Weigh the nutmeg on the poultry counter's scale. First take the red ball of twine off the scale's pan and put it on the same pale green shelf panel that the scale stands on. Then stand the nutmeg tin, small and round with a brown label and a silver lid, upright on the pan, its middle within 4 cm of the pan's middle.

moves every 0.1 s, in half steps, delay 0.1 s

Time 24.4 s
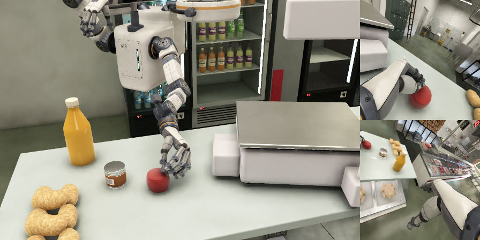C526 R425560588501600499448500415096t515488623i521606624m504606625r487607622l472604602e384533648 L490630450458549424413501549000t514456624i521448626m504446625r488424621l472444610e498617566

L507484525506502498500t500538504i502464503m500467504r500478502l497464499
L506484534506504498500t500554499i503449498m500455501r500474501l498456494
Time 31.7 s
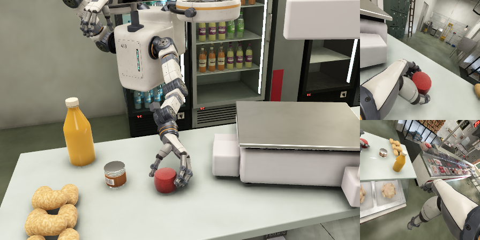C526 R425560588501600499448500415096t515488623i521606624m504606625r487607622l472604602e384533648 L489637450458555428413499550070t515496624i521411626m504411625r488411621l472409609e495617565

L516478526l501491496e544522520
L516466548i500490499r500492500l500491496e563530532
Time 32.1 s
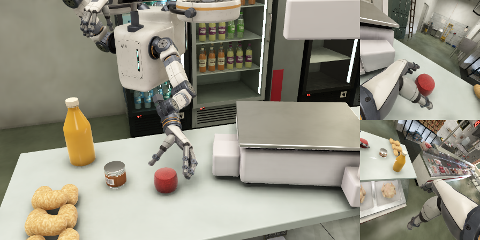C526 R425560588501600499448500415096t515488623i521606624m504606625r487607622l472604602e384533648 L492632458458555428413500550096t515512623i521395624m504394625r487397621l473399604e503621569

L465460573495514504500
L444468566493516505500
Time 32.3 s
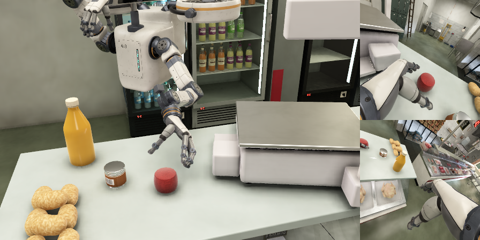C526 R425560588501600499448500415096t515488623i521606624m504606625r487607622l472604602e384533648 L491628464456554428414499551096t515512623i521395624m504393625r487394621l472396603e511624573

L430476554493514505500
L420488538496514506500e493516509
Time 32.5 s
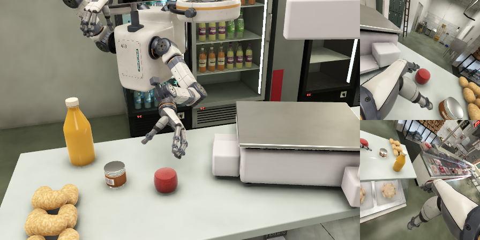C526 R425560588501600499448500415096t515488623i521606624m504606625r487607622l472604602e384533648 L483624473450551429418500557096t515512623i521395625m504393625r487393621l472396602e515626577

L420500519496514506500e481514501
L435510499495512504500
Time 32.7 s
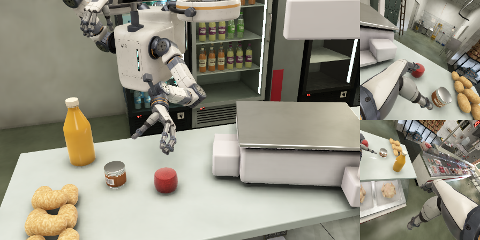C526 R425560588501600499448500415096t515488623i521606624m504606625r487607622l472604602e384533648 L474623477446548431421499561096t515512623i521395625m504393625r487393621l472396602e514628578

L460514485497510503500
L482510485
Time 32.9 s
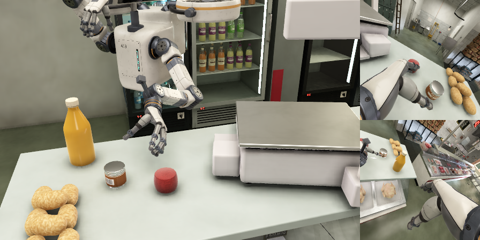C526 R425560588501600499448500415096t515488623i521606624m504606625r487607622l472604602e384533648 L469624476443547432423499564096t515512623i521395625m504393625r487393621l472396602e511630577

hold
hold
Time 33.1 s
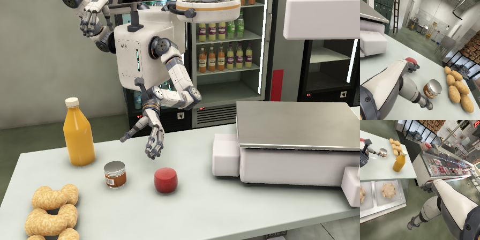C526 R425560588501600499448500415096t515488623i521606624m504606625r487607622l472604602e384533648 L466625474441546433425499566096t515512623i521395625m504393625r487393621l472396602e509630577

hold
L485510484t500490502i500505501m500511500r500510500l501508504
L471522468i500505501
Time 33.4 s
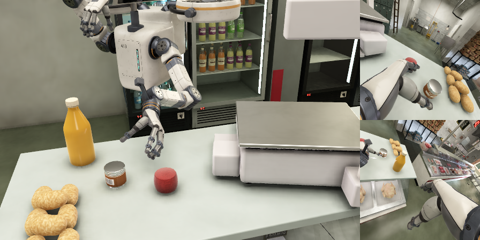C526 R425560588501600499448500415096t515488623i521606624m504606625r487607622l472604602e384533648 L466625475441546433425499566096t515512623i521395625m504393625r487393621l472396602e509630577

L460530457t500492501i500504500m500505500r500505500l500503501
L457532454t500497500m500502500r500502500l500501500
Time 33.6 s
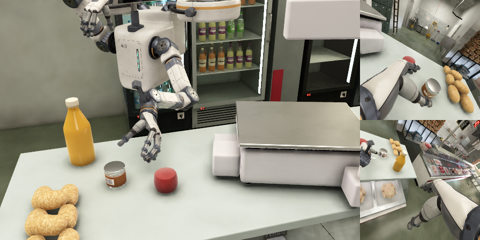C526 R425560588501600499448500415096t515488623i521606624m504606625r487607622l472604602e384533648 L463627471441546433425499566088t515505625i521402626m504402625r487401622l472402605e505630575

L457532454m500501500l500500501
L460530457r500502500
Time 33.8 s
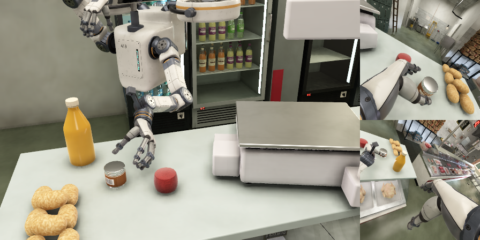C526 R425560588501600499448500415096t515488623i521606624m504606625r487607622l472604602e384533648 L459631466441546433425499566084t515502625i521405627m504402625r487402622l472402605e498629572

L468522467l500501501
L479514478
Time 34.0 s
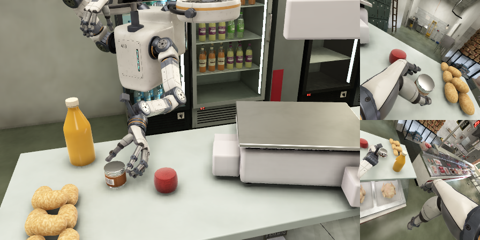C526 R425560588501600499448500415096t515488623i521606624m504606625r487607622l472604602e384533648 L454634461441546433425499566083t515502625i521405627m504404625r487403622l472403606e491627570

L490508491t500496500i500494498m500501500
Lt499500500i500495498
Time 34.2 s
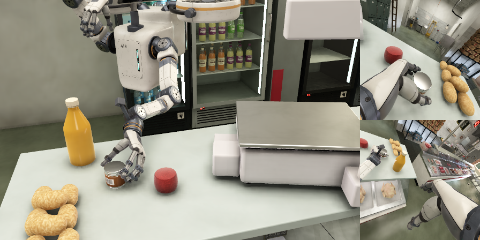C526 R425560588501600499448500415096t515488623i521606624m504606625r487607622l472604602e384533648 L452636458441546433425499566083t515502625i521405627m504404625r487403622l472403606e487626569

L500500500500500500500t500501500i501496498
hold
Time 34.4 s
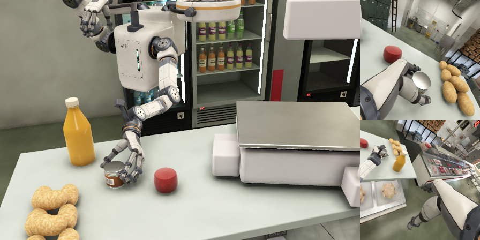C526 R425560588501600499448500415096t515488623i521606624m504606625r487607622l472604602e384533648 L451636458441546433425499566082t515502625i520404627m504404625r487403622l472403606e487626569

Lt500496500m500505500r500505500l500504502
Lt500496500i500496498
Lt500496500i500496498m500505500r500505500
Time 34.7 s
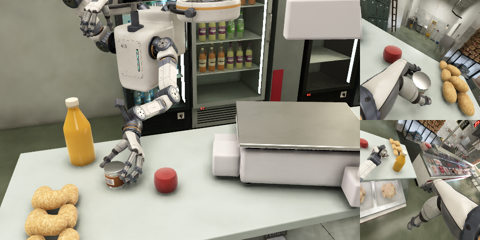C526 R425560588501600499448500415096t515488623i521606624m504606625r487607622l472604602e384533648 L451636458441546433425499566083t515502625i521405627m504405625r487404622l472403606e487626569

Lt500496500i500491498m500505500r500505500l500504501
Lm500505500r500505500l500504501
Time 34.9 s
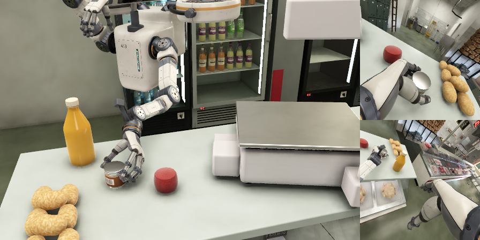C526 R425560588501600499448500415096t515488623i521606624m504606625r487607622l472604602e384533648 L451636458441546433425499566076t515498625i521405627m504409625r488408622l472407608e487626569

Lt500496500m500505500r500505500l500507501
Lt500496500m500505500r500505500l500507501
